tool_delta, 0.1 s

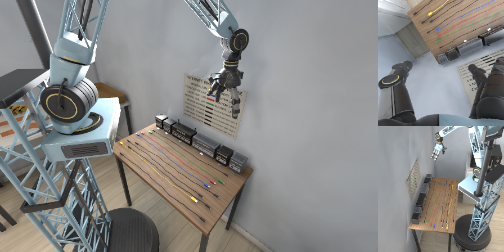R 189 353 723, 5 100 2, -34 0 94, 139, tips 0 -83 176, 30 124 158, 0 79 179, -30 124 158. Base. Camera 881, 3 55 83, 100 -5 0

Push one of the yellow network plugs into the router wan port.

R525514553499493488484t500508499i500501499m500489499r500501499 B500500500
